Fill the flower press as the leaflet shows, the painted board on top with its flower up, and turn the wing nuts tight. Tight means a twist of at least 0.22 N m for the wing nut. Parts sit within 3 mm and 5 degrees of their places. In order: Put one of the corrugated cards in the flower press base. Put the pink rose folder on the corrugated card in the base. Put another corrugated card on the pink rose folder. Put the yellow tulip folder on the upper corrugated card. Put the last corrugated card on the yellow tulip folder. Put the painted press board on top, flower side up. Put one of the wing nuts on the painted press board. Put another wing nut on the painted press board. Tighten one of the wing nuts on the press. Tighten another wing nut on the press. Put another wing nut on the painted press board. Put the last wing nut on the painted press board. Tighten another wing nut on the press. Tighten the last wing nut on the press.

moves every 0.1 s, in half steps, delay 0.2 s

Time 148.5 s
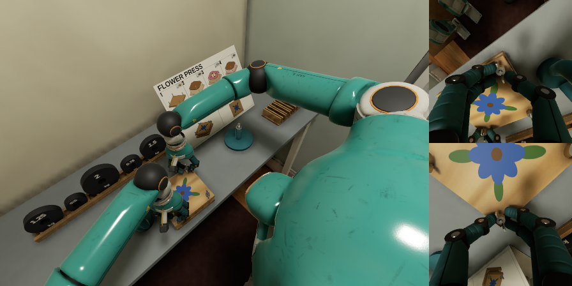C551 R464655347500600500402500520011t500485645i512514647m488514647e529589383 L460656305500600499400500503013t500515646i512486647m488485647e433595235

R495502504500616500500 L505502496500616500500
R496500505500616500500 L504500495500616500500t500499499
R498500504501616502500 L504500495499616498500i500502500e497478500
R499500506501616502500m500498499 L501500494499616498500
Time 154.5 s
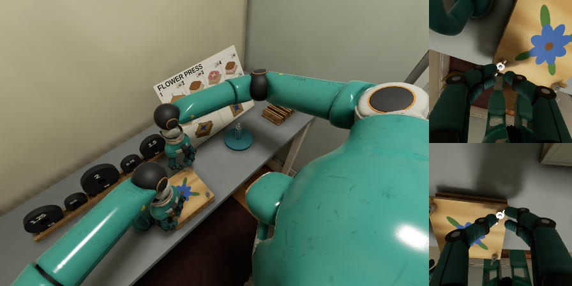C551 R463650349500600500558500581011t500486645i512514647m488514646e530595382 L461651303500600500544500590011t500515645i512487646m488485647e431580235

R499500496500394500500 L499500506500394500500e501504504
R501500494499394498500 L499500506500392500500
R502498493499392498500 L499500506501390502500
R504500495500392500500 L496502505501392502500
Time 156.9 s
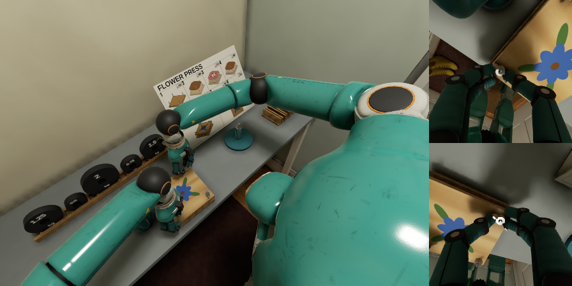C551 R463656349500600500550500587013t500484646i512514647m488515647e530598382 L461656303500600500534500594013t500516646i512485647m488485647e431583236

R505502504502616499500m500498499 L495500496500616500500t500498499i500502499
R506502501500616500500 L493500498500616500500i500503499
R506498501501602502500t500502499e508522494 L494498499498602501500
R501490502500520500500 L500490500500520500500
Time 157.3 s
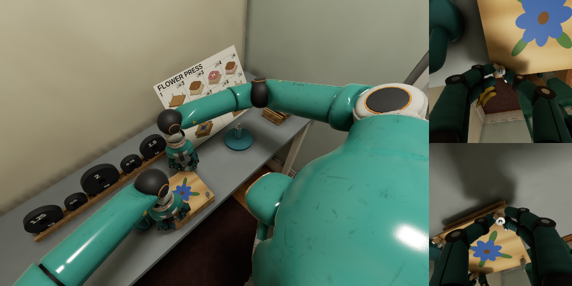C551 R464656350500600500598500519013t500484646i512514647m488514647e531602381 L460656302500600500593500536013t500516646i512485647m488485647e431580236

R496480501500430500500 L504480502500430500500t500497499
R494474499500388500500t500502499 L507476502500388500500t500498499
R495478496500382500500t500501500m500501500 L505478504500382500500t500501500i500499500e500494503
R495486496500382500500t500499500 L504486505502382499500t500501500e500496503
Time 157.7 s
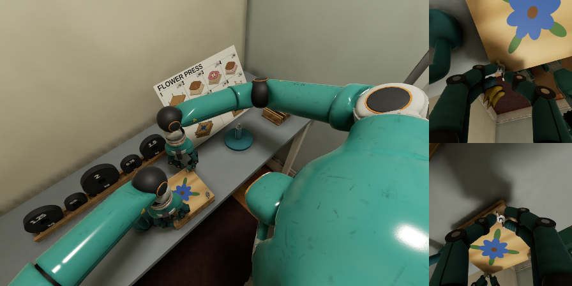C551 R464653350500600500597500524011t500486645i512514647m488513646e531602381 L460653302500600500591500540011t500514645i512487646m488485647e431578235

R496496495500380500500 L502496506500380500500e501504504
R498500494500378500500 L501502504500378500500
R496498495500380500500 L500500507501380502500
R501502494499382498500 L501500504500382500500
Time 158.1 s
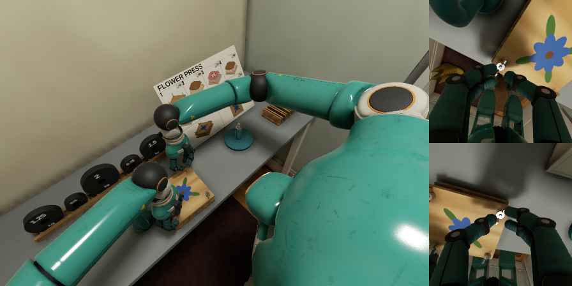C551 R463651349500600500543500590012t500485645i512514647m488514646e530596382 L461651303500600500526500596012t500515645i512486646m488485647e431578236

R501500494500380500500e497494500 L499500506500380500500e500506503
R502500493500380500500 L496500505500380500500
R504500495500382500500 L496500505500382500500
R505500496500380500500 L495500504500380500500
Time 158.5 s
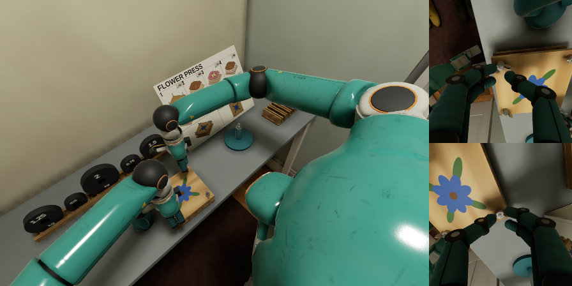C551 R463650348500600500457500590012t500485645i512514647m488514646e529593382 L461651305500600500442500581012t500515645i512486646m488485647e431580237

R505502496500380500500 L494502502501380502500
R504508499499382498500 L494510499501380502500e499510496
R506516501499392498500 L494518499500392500500e499512496
R503522500500440500500 L497522500
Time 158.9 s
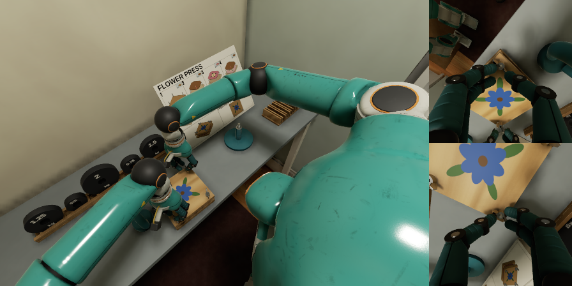C551 R464651347500600500403500524012t500485645i512514647m488514646e529590383 L460651305500600500400500506012t500515645i512486646m488485647e432583237

R500522500500500500500 L500522500500502500500
R497516500500558500500 L503516500500558500500
R496508501500598500500 L504506499500596500500
R494502502500614500500 L506500501500614500500
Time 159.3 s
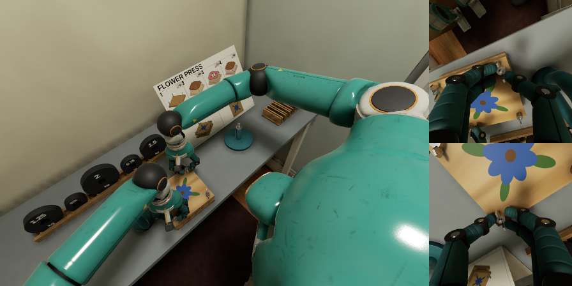C551 R464655347500600500400500497012t500485645i512514647m488514646e529591383 L459656305500600499402500480012t500515645i512486646m488485647e432586237

R495502504500616500500e501518494 L506502498500616500500
R495502504500616500500m500499500 L506502498500616500500
R496502505500618500500t500501500 L505500496500618500500e498482501
R496500505503616500500 L504500495500618500500t500499500
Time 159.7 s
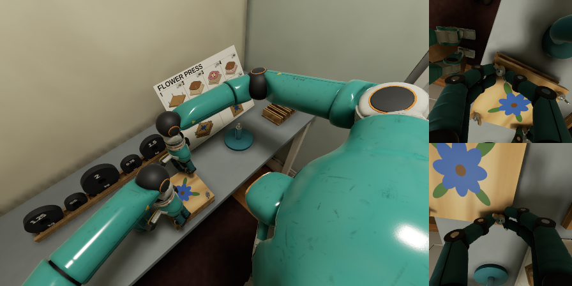C551 R463656347500600500430500571013t500484645i512514647m488515646e529594382 L460656305500600500418500558013t500516645i512485647m488485647e432584237

R499500506503616500500m500498500 L502500496500616500500
R499500506500616500500t500502500 L501500494499614498500i500502500
R502500506500616500500 L501500494499616498500t500499500
R502502506501616502500e508524497 L498500494500618500500
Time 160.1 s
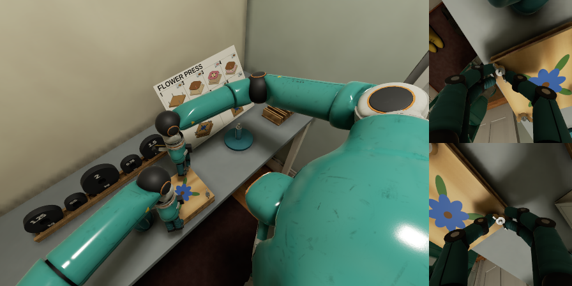C551 R463656349500600500509500600013t500484646i512514647m488515647e529597381 L461656304500600500491500600013t500516646i512485647m488485647e431581237

R504502505501616502500 L496500495500616500500
R505500504500618500500 L496502495498616501500e500484500
R505500504500618500500t500502499 L495500496500616500500t500498500
R504500502500616500500m500498499 L493500498500618500500i500503499
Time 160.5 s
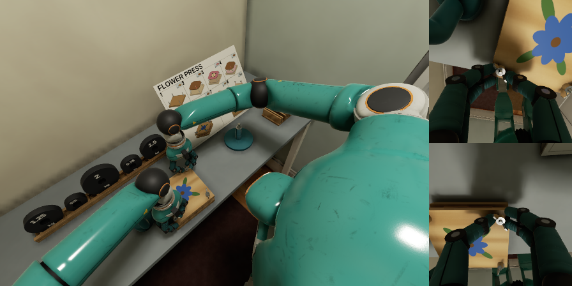C551 R463656350500600500582500558013t500484646i512514647m488515647e531602381 L461656303500600500570500571013t500516646i512485647m488485647e431579236

R506502501500608500500 L494502499500608500500
R504500499500570500500t500502499 L496500501500570500500t500498499
hold
R500500500 L500500500
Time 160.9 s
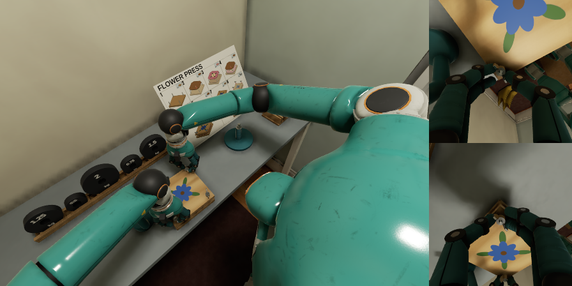C551 R464656350500600500598500482012t500485646i512514647m488514647e532606380 L460656302500600500600500499013t500515646i512486647m488485647e431577236

hold
R500498500500492500500 L500498500500494500500i500502499
R498490501500456500500t500502499 L503490500500456500500
R496480501500416500500e492478506 L504480502500414500500t500498499e498490501
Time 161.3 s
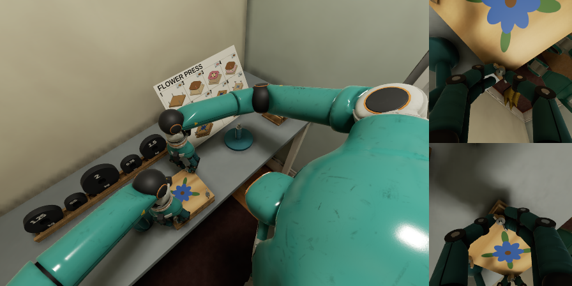C551 R464656350500600500598500478012t500485645i512514647m488514647e532606380 L460656302500600500600500495013t500515646i512486647m488485647e431577236

R494476499500398500500m500499500e492474506 L506476501500396500500e500488503
R496478498500392500500t500499500m500501500e492472506 L506478501500392500500t500501500i500499500e500492503
R496484498500392500500t500499501e494474505 L504486505500394500500
R495496496500392500500e494480502 L504496505500392500500
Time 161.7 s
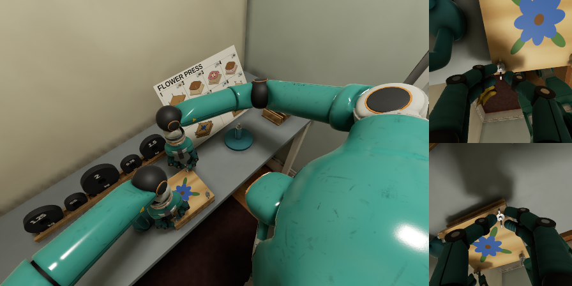C551 R463652350500600500593500538010t500486645i512514647m488513646e531602381 L460652302500600500584500554010t500514645i512488646m488485647e431575236

R496500495500392500500 L504500505500392500500
R496500495500392500500 L502500506500392500500
R499500496499392498500 L499500506500392500500
R499500496500392500500 L499500506501394502500
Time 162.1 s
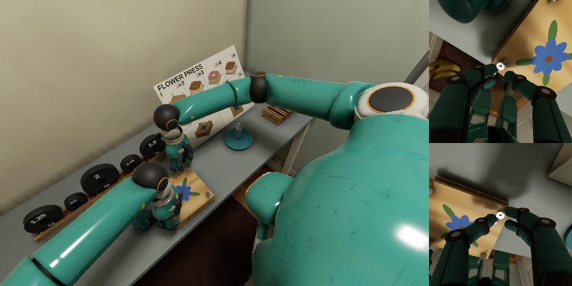C551 R463651349500600500537500593012t500485646i512514647m488514646e530597382 L461651303500600500520500598012t500515645i512486646m488485647e431576237

R501500494500392500500 L498500504501392502500e500502503
R504500495500392500500 L498500504500392500500
R504500495500392500500 L495500504500392500500
R502498496499394498500e501494502 L495500504500394500500
